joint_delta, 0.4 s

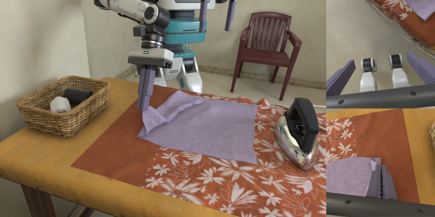R joints 87 49 -95 66 -112 71 84, 640 -468 83, 31 -29 -90, -86 -49 -14, 3. L joints 108 10 -85 96 108 -95 88, 372 -24 238, 0 0 -100, 0 -100 0, 128. Torso joints 241. Camera 1202 -699 409, -77 41 -48, 45 89 4

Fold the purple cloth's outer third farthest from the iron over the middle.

R453410521363483345395503
